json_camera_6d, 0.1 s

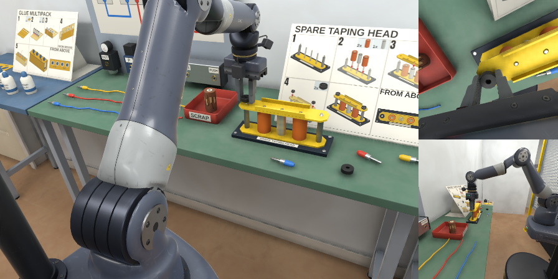R 107 -121 967, 9 83 55, 80 27 -53, 28. Camera 565, -9 -83 -56
{"arm": {"position": [0.107, -0.121, 0.967], "rotation": [0.591, -0.492, 0.640, 0.802, 0.267, -0.535], "gripper": 0.028}}

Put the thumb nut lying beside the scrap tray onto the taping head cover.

{"arm": {"position": [0.106, -0.119, 0.968], "rotation": [0.668, -0.461, 0.584, 0.739, 0.316, -0.596], "gripper": 0.000}}
